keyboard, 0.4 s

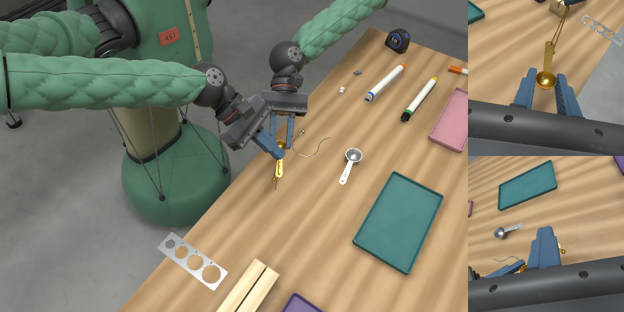R 98 626 500, 72 60 -34, -56 21 -80, 0. L 118 693 583, -8 54 -84, -99 0 10, 27. Camera 782, 1 79 62, 100 -1 0

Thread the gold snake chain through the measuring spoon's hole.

L> x27
